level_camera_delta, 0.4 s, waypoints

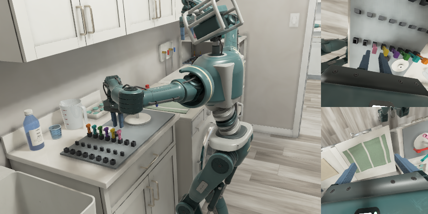R 150 262 1777, 0 100 0, -53 0 -85, 110. L -235 569 1220, 0 100 1, -89 0 46, 26. Base. Camera 680, -2 37 93, 100 6 0

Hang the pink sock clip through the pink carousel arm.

L500525501500500500500 B500500500
